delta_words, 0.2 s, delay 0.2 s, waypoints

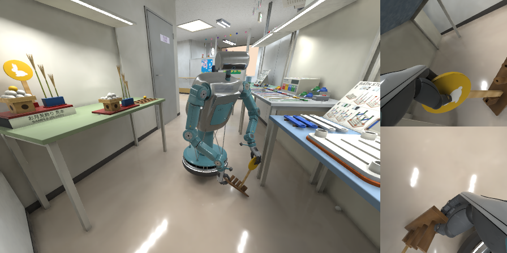R 282 795 852, 70 64 31, -59 77 -26, 17, tips 15 31 125, 22 63 125, 4 63 126. L 539 724 977, -1 100 -6, -44 5 90, 3, tips 16 -37 124, 21 -55 125, 5 -55 125. Base. Camera 1036, -1 37 93, 100 1 0

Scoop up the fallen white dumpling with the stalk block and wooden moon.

R left 2 tipright 1 close 9t500506500i500499500m500494499 L right 5 up 10 away 5 tipleft 1 close 3t502477490i499516493m500508496 B500500500
